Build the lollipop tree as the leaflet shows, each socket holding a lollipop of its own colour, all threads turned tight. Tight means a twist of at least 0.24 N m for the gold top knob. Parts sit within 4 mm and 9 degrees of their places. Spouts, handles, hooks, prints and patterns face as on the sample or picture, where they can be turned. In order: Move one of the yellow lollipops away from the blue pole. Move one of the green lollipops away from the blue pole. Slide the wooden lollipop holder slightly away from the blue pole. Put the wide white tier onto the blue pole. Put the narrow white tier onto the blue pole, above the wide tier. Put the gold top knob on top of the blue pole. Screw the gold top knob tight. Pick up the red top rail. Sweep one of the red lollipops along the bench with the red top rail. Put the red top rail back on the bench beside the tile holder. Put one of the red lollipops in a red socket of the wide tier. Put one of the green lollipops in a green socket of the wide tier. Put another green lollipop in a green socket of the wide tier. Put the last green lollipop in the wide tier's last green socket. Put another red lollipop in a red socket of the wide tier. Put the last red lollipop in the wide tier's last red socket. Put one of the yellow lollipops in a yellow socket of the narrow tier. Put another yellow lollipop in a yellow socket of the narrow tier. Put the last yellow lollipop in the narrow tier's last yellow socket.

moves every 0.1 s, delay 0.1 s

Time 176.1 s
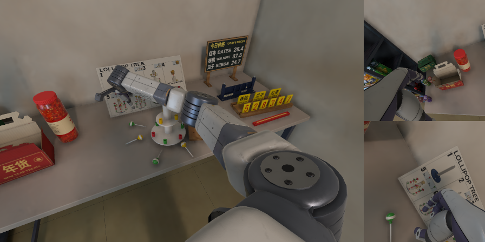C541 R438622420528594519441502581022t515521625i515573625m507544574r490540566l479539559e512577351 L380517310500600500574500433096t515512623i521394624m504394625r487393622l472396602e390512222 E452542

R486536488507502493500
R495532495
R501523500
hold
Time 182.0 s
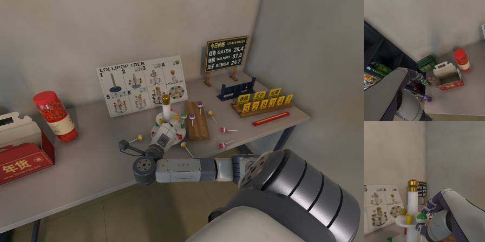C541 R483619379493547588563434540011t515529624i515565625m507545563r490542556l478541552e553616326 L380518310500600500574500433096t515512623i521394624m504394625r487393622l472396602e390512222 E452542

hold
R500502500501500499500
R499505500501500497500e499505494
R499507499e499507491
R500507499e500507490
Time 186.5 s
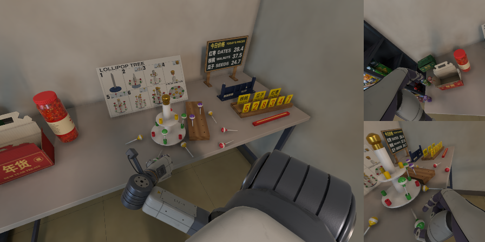C541 R476642355467564569590500543023t515520625i515574626m506543574r490540566l478539559e542636281 L380517310500600500574500433096t515512623i521394624m504394625r487393622l472396602e390512222 E452542

R496517507
R497514505e500500504
R499510504
R500505502
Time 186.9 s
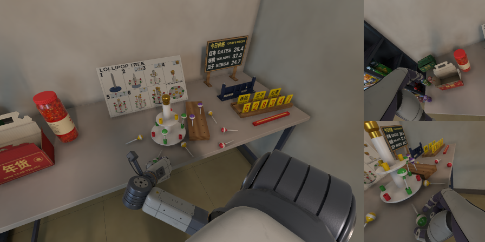C541 R475649357467564569590500543023t515520625i515574626m506543574r490540566l478539559e542636282 L380517310500600500574500433096t515512623i521394624m504394625r487393622l472396602e390512222 E452542

hold
hold
Rt500506500i500494500
hold
Rt500505500i500493500
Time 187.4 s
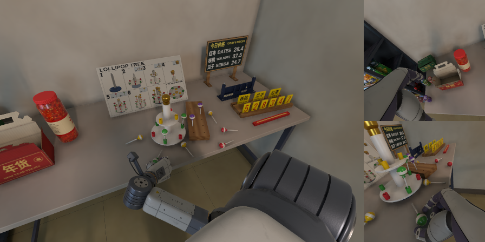C541 R475650358467564569590500543019t515523625i515571626m506543574r490540566l478539559e542636283 L380517310500600500574500433096t515512623i521394624m504394625r487393622l472396602e390512222 E452542

Rt500505500i500493500
Rt499505500i500493500
Rt499502500
Rt500504499i501494498r500500499
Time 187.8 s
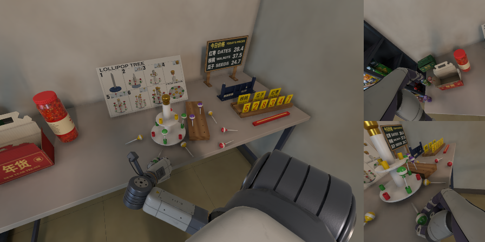C541 R475650358467564569590500543012t515527625i515565626m506543574r490540566l478539559e542636283 L380517310500600500574500433096t515512623i521394624m504394625r487393622l472396602e390512222 E452542

Rt501509497i501490496m500500497r500500497l501500498
R499500500t501510497i501491497
R499497499t501511497i501491498m500500497r500500497l501501497
R499495498m500500497r500500497
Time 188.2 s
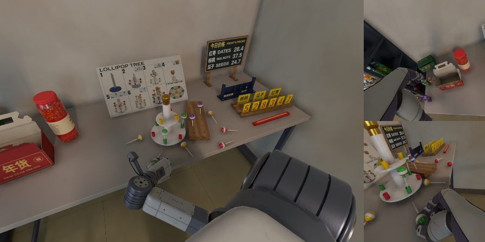C541 R474649358467564569590500543011t515527624i515563625m506543571r490540563l479539557e542636282 L380517310500600500574500433096t515512623i521394624m504394625r487393622l472396602e390512222 E452542

R498495496m500500497r500500497l500500498
R498495495m500500497r500500497l500500498
R498486494
R498476494500499499500m500500497r500501497l500501498
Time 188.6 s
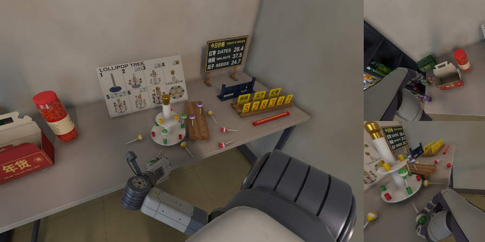C541 R474647356467564569590500543011t515528624i515564626m506543567r490540560l479540554e541636282 L380517310500600500574500433096t515512623i521394624m504394625r487393622l472396602e390512222 E452542

R498472497498495496500
R499475500496491492500m500500497r500501498l500501498e501498516
R500479503495487489500
R500483505495486488500
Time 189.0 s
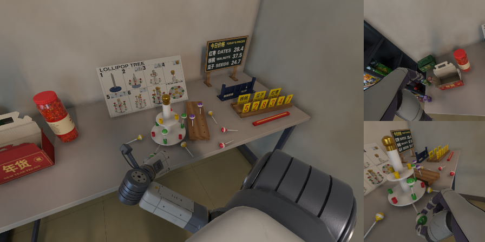C541 R473636355466569564586495551011t515528624i515564626m506543564r490541557l478541552e540635285 L380517310500600500574500433096t515512623i521394624m504394625r487393622l472396602e390512222 E452542

R500484505495486487500i502490497m500501499r499501499l500501499
R499484505495485487500e498498507
R499484505495485488500e498499506
R499485505495485489500e496499505
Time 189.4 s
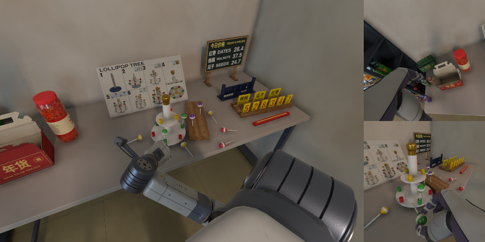C541 R473630356467580551571485569011t515528624i516564626m506544563r490542556l478542551e541634291 L380517310500600500574500433096t515512623i521394624m504394625r487393622l472396602e390512222 E452542

R499484505496485488500e495499506
R499485506496484488500e492500503
R499485506497485489500e492499505
R499486506497485489500e495497513
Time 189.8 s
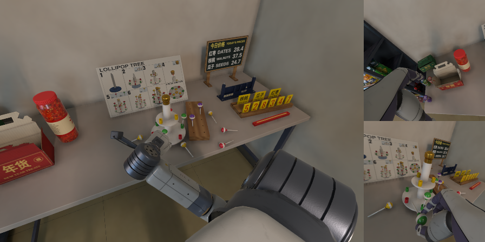C541 R473624358472588538551480584011t515528624i516564626m506544563r490542556l478542551e539634293 L380517310500600500574500433096t515512623i521394624m504394625r487393622l472396602e390512222 E452542

R499486508497484489500
R499487510497484489500
R499487510497484489500
R499488510497484489500
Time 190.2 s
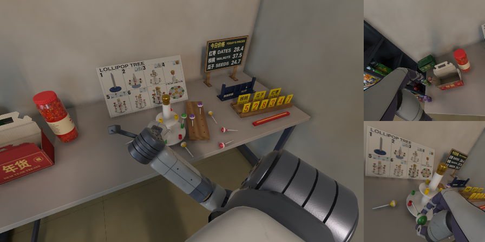C541 R472619361479593529527478594011t515528624i516564626m506544563r490542556l478542551e538632301 L380517310500600500574500433096t515512623i521394624m504394625r487393622l472396602e390512222 E452542

R499489511497484489500
R498491512497485489500
R498492513497484489500
R498493514497484489500
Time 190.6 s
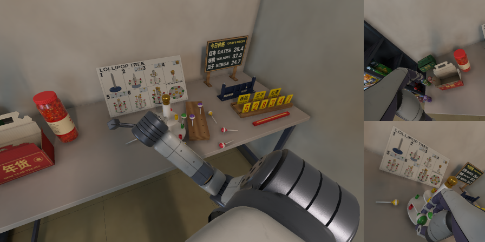C541 R472614365489597520502480598011t515528624i516564626m506544563r490542556l478542551e538628311 L380517310500600500574500433096t515512623i521394624m504394625r487393622l472396602e390512222 E452542

R498494514497484489500t502509498m500501500r500501499
R498494515497484489500e505484524
R498495515498484490500e509481526
R498496515498484490500e508482524
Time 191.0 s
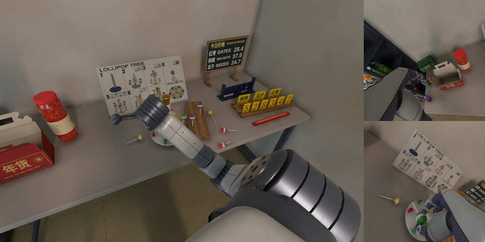C541 R472612371501599515476486596012t517528624i516564626m506545563r490543556l478542551e539622321 L380518310500600500574500433096t515512623i521394624m504394625r487393622l472396602e390512222 E452542

R498498514498484490500
R498498514497484490500
R498499515497484489500
R498499515498484489500
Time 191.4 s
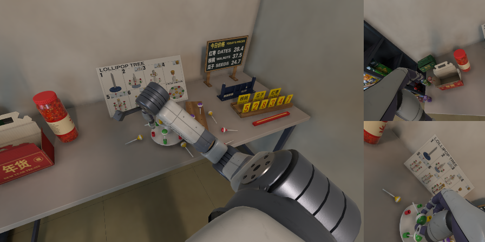C541 R472611377512598512453495588012t517528624i516563626m506545563r490543556l478542551e541615330 L380517310500600500574500433096t515512623i521394624m504394625r487393622l472396602e390512222 E452542

R498500515498484489500
R498500514498484490500
R498500514498484490500
R498500514498484489500
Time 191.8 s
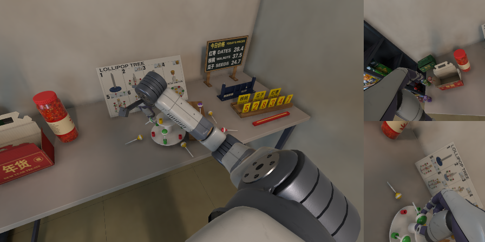C541 R471611383525596514434507575012t517528624i516563626m506545563r490543556l478542551e540609336 L380517310500600500574500433096t515512623i521394624m504394625r487393622l472396602e390512222 E452542

R497500514498484489500
R497500514498484489500t499510498
R498500514498484489500
R498501515498484488500
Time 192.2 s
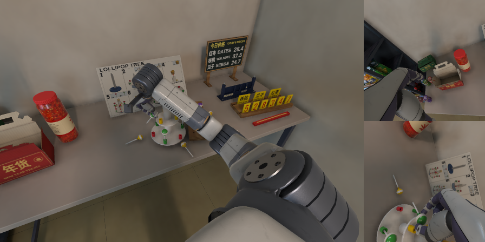C541 R471611390537591518421521557012t516528624i516563626m506545563r490543556l478542551e538602341 L380517310500600500574500433096t515512623i521394624m504394625r487393622l472396602e390512222 E452542

R498501514499485488500
R498501514499485488500
R498500514499485488500
R498500514498485488500
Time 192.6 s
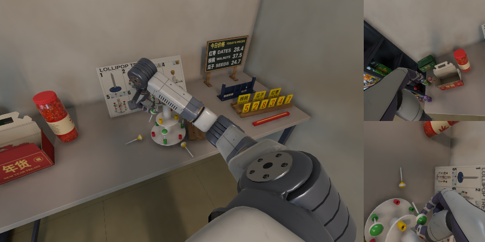C541 R471611396548584525415537538012t516528625i516563626m506545563r490543556l478542551e535596345 L380517310500600500574500433096t515512623i521394624m504394625r487393622l472396602e390512222 E452542

R499501514499485488500
R498501514499485488500
R498501514499485487500
R498502514499486487500
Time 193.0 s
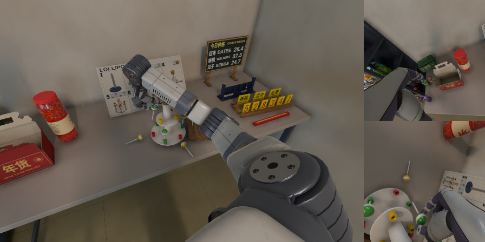C541 R470611402556576535417553519012t516528625i516563626m506545563r490543556l478542551e530591349 L380517310500600500574500433096t515512623i521394624m504394625r487393622l472396602e390512222 E452542

R499508514500487488500
R499513514500489490500
R499517509500494494500
R499518504
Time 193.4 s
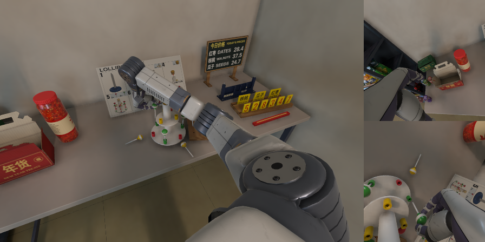C541 R470614408561566544425566504012t516528625i516563626m506545563r490543556l478542551e525587350 L380517310500600500574500433096t515512623i521394624m504394625r487393622l472396602e390512222 E452542

R500513500
hold
hold
hold
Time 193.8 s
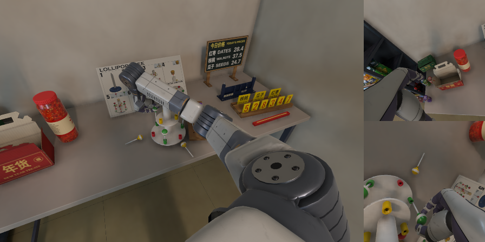C541 R470619409561566544425566504012t516528625i516563626m506545563r490543556l478542551e525589349 L380517310500600500574500433096t515512623i521394624m504394625r487393622l472396602e390512222 E452542

R499502501502500498500
R499504501503500496500
R498506500
R499507500
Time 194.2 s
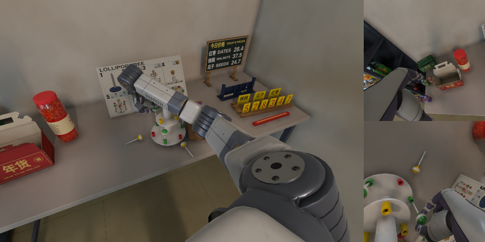C541 R470620409563563546428569506012t516528625i516563626m506545563r490543556l478542551e524589349 L380517310500600500574500433096t515512623i521394624m504394625r487393622l472396602e390512222 E452542

R500508500
R501506500
R500503499
R500501500t502510498i501491498
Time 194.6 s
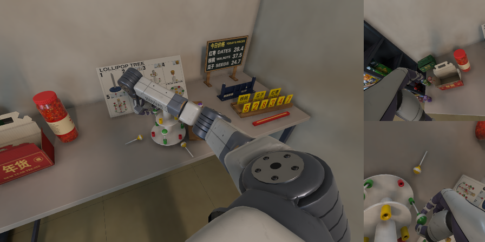C541 R470622409563562546428569506012t515528625i516563626m506545563r490543556l478542551e524590349 L380517310500600500574500433096t515512623i521394624m504394625r487393622l472396602e390512222 E452542

hold
hold
R500500500
R500501500
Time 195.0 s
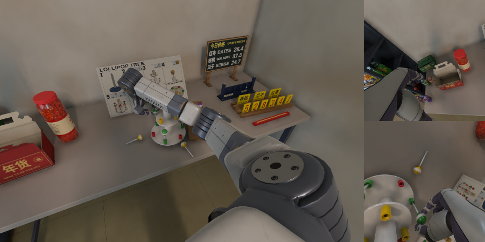C541 R470622409563562546428569506011t516528625i516564626m506545563r490543556l478542551e524590349 L380517310500600500574500433096t515512623i521394624m504394625r487393622l472396602e390512222 E452542

R500505500
R500509499
R501510496504500501500
R502508494508500503500
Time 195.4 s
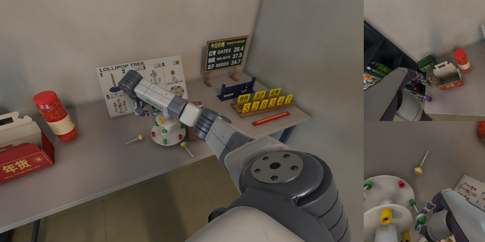C541 R470625409563562546428569506011t516528625i516564626m506545563r490543556l478542551e525590348 L380517310500600500574500433096t515512623i521394624m504394625r487393622l472396602e390512222 E452542

hold
R501501498
Rt501508498i501491498
Rt501505499i500494499m500499501r500500501l501499501
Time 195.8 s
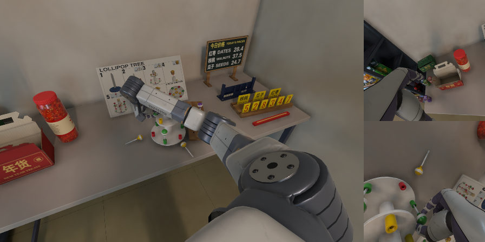C541 R470626407562561550426566511011t515528625i515564626m506545563r490543556l478542551e528593347 L380517310500600500574500433096t515512623i521394624m504394625r487393622l472396602e390512222 E452542

Ri500495499
R500500500t501502500i501498500m500500501l500500501
R500500500501500500500t500499500i500501500m500501499r500500499l500501499
R499499499t500497500i500503500m500501499
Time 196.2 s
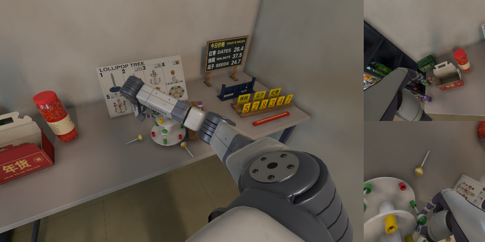C541 R470626407562561550426566511012t515527625i515565626m506545564r490543557l478542552e528593347 L380517310500600500574500433096t515512623i521394624m504394625r487393622l472396602e390512222 E452542

R498498498500500500500t501495500i500505500
R495493495499500501500t501492500i500508499m500500502r500498503l500498503
R492487492498500503500i500505499m500498507r500498507l501497505
R492480491494500508500t500499499m500499508r500500505l500499503
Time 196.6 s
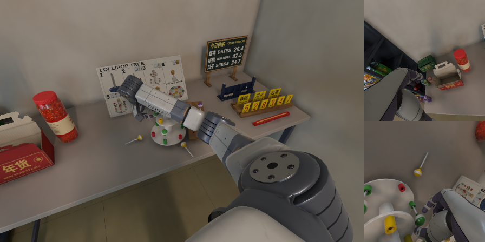C541 R469624406561561550425566511022t515521625i515571626m506545564r490541558l478541553e528593347 L380517310500600500574500433096t515512623i521394624m504394625r487393622l472396602e390512222 E452542

R496475492490500512500t500502500m500499507r500500503l501498503
R500472493488500514500t500502500i500499500m500500505r500500502l501498503
R502472494487500515500m500500502r500500502
R502472494487500515500m500500502r500500502
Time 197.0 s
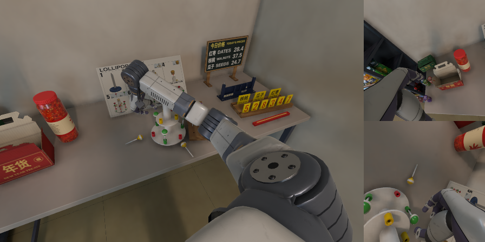C541 R467615402549577541415553502021t515521625i515572625m506543573r490541563l479538557e529591348 L380517310500600500574500433096t515512623i521394624m504394625r487393622l472396602e390512222 E452542

R503471494487500515500r500500502l500500501
R504471494488500515500r500500502
R505472495488500514500l500501501
R505472495487500514500r500499501
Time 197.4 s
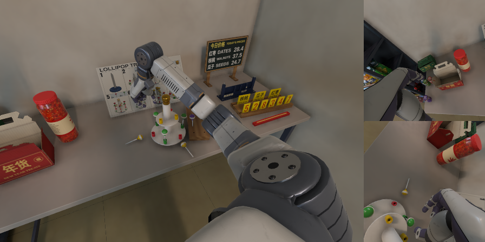C541 R467603399530592526406532494021t515521625i515572625m507543574r490541565l479538558e532589350 L380517310500600500574500433096t515512623i521394624m504394625r487393622l472396602e390512222 E452542

R504472495487500514500l500501501
R504471495487500515500e507493503
R505472495488500514500e511491504
R505471495490500511500e511488505
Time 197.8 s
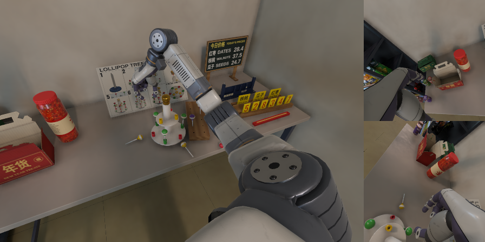C541 R468591396510599508401510490021t515521625i515572625m507543574r490540566l478539560e534587351 L380517310500600500574500433096t515512623i521394624m504394625r487393622l472396602e390512222 E452542

R503473494493500508500e510487505
R502483496e509489504
R501494498
hold
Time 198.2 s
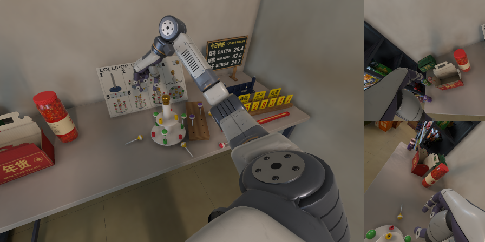C541 R469583394500600500401500490021t515521625i515572625m507543574r490540566l478539560e538582353 L380517310500600500574500433096t515512623i521394624m504394625r487393622l472396602e390512222 E452542

hold
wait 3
R500501501
hold
hold
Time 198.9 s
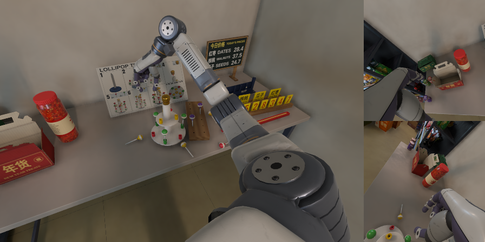C541 R469583394500600500401500490021t515521625i515572625m507543574r490540566l478539560e538582353 L380518310500600500574500433096t515512623i521394624m504394625r487393622l472396602e390512222 E452542

hold
B500500495
B500500481
R500500500 B500500462
B500500448
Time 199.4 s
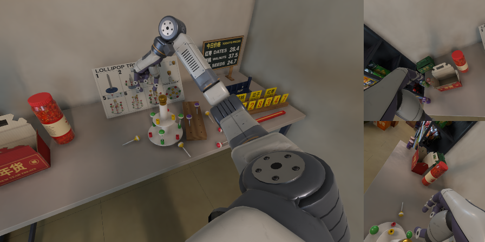C541 R469583394500600501401501490021t515521625i515572625m507543574r490540566l478539560e537582354 L380518310500600500574500433096t515512623i521394624m504394625r487393622l472396602e391512221 E452542

B500500444
B500500452
B500500467
R498499498500500500500 B500500487
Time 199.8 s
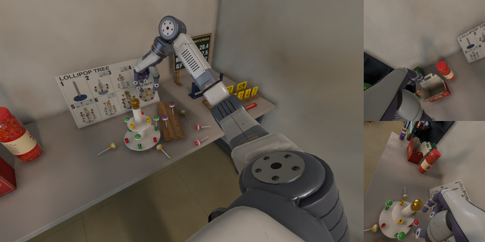C541 R469583394500600500401500490021t515521625i515572625m507543574r490540566l478539560e536582352 L380517310500600500574500433096t515512623i521394624m504394625r487393622l472396602e390512220 E452542

hold
hold
hold
hold
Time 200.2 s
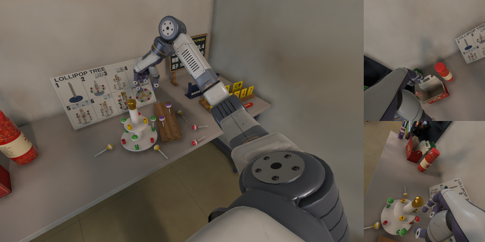C541 R469583394500600500401500490021t515521625i515572625m507543574r490540566l478539560e539582353 L380518310500600500574500433096t515512623i521394624m504394625r487393622l472396602e391512222 E452542

hold
hold
hold
R506507502t500499500i500502500
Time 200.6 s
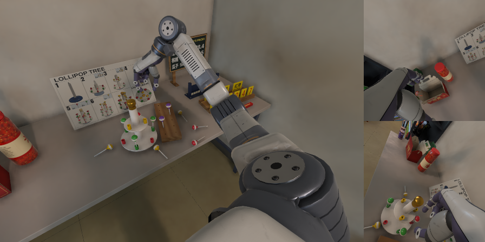C541 R469583394500600500401500490021t515521625i515572625m507543574r490540566l478539560e538582353 L380518310500600500574500433096t515512623i521394624m504394625r487393622l472396602e390512222 E452542

R515516504501502500500
R522524506504507499500i500501500
R526528507506512498500
R528531507508516497500
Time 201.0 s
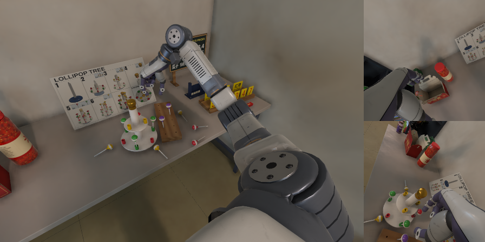C541 R475590396501600504400501496023t515521625i515573625m507543574r490540566l478539560e544585351 L380518310500600500574500433096t515512623i521394624m504394625r487393622l472396602e390512222 E452542

R528531507509517497500
R528532507509517497500
R529532508509516497500
R528532508509516497500
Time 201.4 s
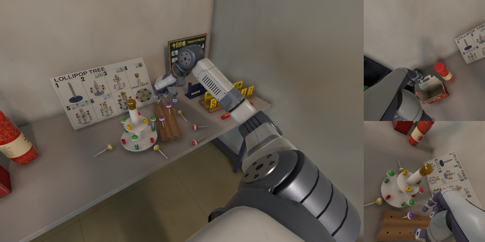C541 R488603399508599515402504521023t515521625i515573625m507543574r490540566l478539560e561591344 L380518310500600500574500433096t515512623i521394624m504394625r487393622l472396602e390512222 E452542

R528532507509516497500
R528533507509517496500
R528533508510517496500e517516477
R527533508510516496500
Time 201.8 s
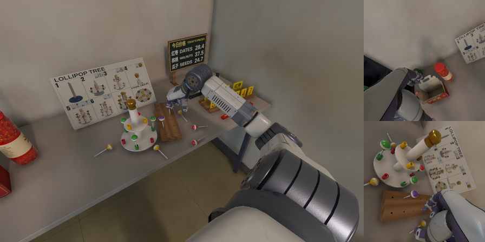C541 R500617403517595525410505544023t515521625i515573625m507543574r490540566l478539560e573596335 L380518310500600500574500433096t515512623i521394624m504394625r487393622l472396602e390512222 E452542

R527533508509516497500
R526535508509516496500
R523534507509515496500
R516531506507510497500
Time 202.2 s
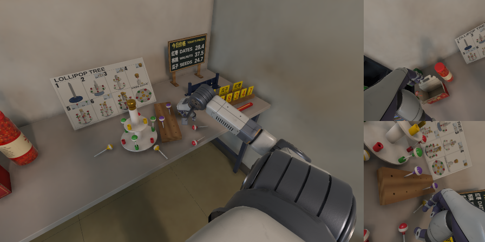C541 R511631406528590532423502564023t515521625i515573625m507543574r490540566l478539560e577603325 L380518310500600500574500433096t515512623i521394624m504394625r487393622l472396602e390512222 E452542

R510527505504505499500
R504515504
R501507501
hold
